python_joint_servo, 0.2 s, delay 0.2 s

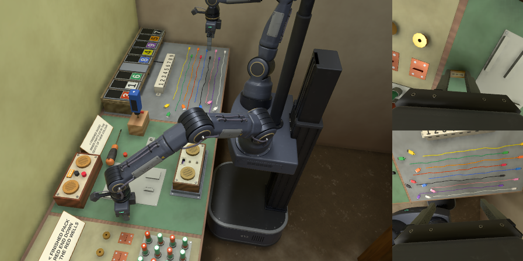R joints 21 -8 17 107 -18 81 -1, 323 -306 1093, 0 0 -100, 0 -100 0, 110. L joints 31 49 -8 58 -11 62 -14, 516 547 836, 0 0 -100, 31 -95 0, 35. Torso joints 496. Base. Camera 177 1069 1890, 10 -68 -72, -99 -17 2
right.servo_j([0.360, -0.148, 0.291, 1.859, -0.311, 1.406, -0.023])
right.gripper.move(0.110)
left.servo_j([0.550, 0.862, -0.137, 1.004, -0.195, 1.076, -0.243])
left.gripper.move(0.035)
torso.move(0.496)
base.move(0.000, 0.000, 0.000)

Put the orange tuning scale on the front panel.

right.servo_j([0.360, -0.148, 0.290, 1.860, -0.310, 1.406, -0.024])
left.servo_j([0.515, 0.763, -0.141, 1.103, -0.207, 1.086, -0.238])
left.gripper.move(0.025)
